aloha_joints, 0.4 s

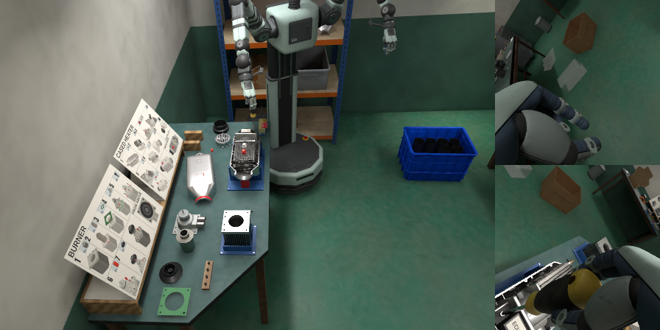R joints 155 30 -21 102 2 -8 -29, 511 -458 1106, -1 -5 -100, 98 -18 0, 22, tips 11 20 104, 20 58 106, 5 52 104, -8 36 47. L joints 170 20 -24 121 -13 -16 -42, 453 330 1151, -1 1 -100, -95 30 1, 5, tips 13 -26 104, 13 -52 106, 5 -36 63, -9 -34 56. Torso joints 821. Base. Camera 1854 -951 2060, -70 23 -68, 38 92 -7
[2.963, 0.342, -0.418, 2.104, -0.233, -0.274, -0.735, 0.06, 0.013, -0.026, 0.104, 0.013, -0.052, 0.106, 0.005, -0.036, 0.063, -0.009, -0.034, 0.056, 2.712, 0.518, -0.367, 1.778, 0.030, -0.144, -0.503, 0.28, 0.011, 0.020, 0.104, 0.020, 0.058, 0.106, 0.005, 0.052, 0.104, -0.008, 0.036, 0.047, 0.821, 0.000, 0.000, 0.000]

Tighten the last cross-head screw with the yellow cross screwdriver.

[2.963, 0.340, -0.416, 2.104, -0.232, -0.274, -0.733, 0.07, 0.013, -0.026, 0.105, 0.013, -0.052, 0.105, 0.005, -0.037, 0.063, -0.009, -0.034, 0.056, 2.505, 0.260, -0.152, 1.700, 0.626, -0.252, 0.497, 0.09, 0.015, 0.041, 0.099, 0.017, 0.040, 0.100, 0.006, 0.049, 0.103, -0.008, 0.036, 0.047, 0.821, 0.000, 0.000, 0.000]
